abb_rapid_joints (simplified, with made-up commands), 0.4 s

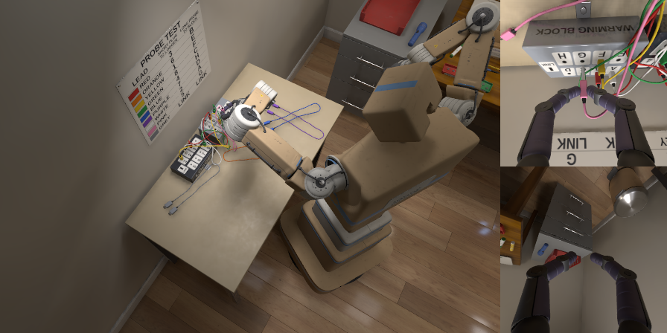R joints 143 34 -146 145 -65 -23 123, 384 -373 157, 53 -27 -80, 45 89 0, 21, tips 0 -19 146, 0 18 146. L joints 112 27 -125 95 -68 -30 98, 565 351 125, 61 36 -71, -51 86 0, 7, tips 0 12 145, 0 -11 146. Torso joints 451. Base. Camera -260 643 1389, 39 -19 -90, -47 -88 -2
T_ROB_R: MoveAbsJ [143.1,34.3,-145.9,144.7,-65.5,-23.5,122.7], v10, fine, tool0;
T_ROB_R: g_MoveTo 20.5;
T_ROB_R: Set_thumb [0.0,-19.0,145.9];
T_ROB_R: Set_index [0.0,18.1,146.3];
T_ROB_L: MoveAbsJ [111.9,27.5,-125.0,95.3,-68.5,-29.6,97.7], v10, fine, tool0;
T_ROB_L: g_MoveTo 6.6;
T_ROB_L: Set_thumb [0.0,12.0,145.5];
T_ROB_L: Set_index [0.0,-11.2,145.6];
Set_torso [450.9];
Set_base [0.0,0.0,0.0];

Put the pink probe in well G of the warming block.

T_ROB_R: g_MoveTo 20.4;
T_ROB_R: Set_thumb [0.0,-19.7,146.3];
T_ROB_R: Set_index [0.0,18.5,146.0];
T_ROB_L: MoveAbsJ [111.3,26.8,-125.4,95.0,-68.7,-30.6,98.2], v10, fine, tool0;
T_ROB_L: g_MoveTo 0.0;
T_ROB_L: Set_thumb [0.0,1.9,141.0];
T_ROB_L: Set_index [0.0,3.9,138.4];
